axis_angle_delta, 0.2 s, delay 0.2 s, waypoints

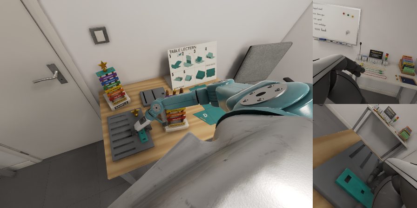R 383 -200 818, 1 3 -100, 33 94 3, 31, tips 16 15 107, 16 78 108, 6 43 74. L 381 484 1345, 75 14 -64, 15 -99 -4, 96, tips 15 12 123, 21 -106 124, 4 -106 125. Base. Head -42 51. Camera 90 -51 1480, 47 -42 -77, -67 -75 0

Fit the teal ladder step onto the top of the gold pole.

right position: 0.1 0.1 -0.7; rotation: -0.98 0.21 0.02 1.4; thumb: 0.0 0.0 0.0; index: 0.0 0.0 0.0; middle: 0.0 0.0 0.0
left position: 0.0 0.0 -0.1; rotation: 0.12 0.99 0.06 0.1
base: 0.0 0.0 0.0
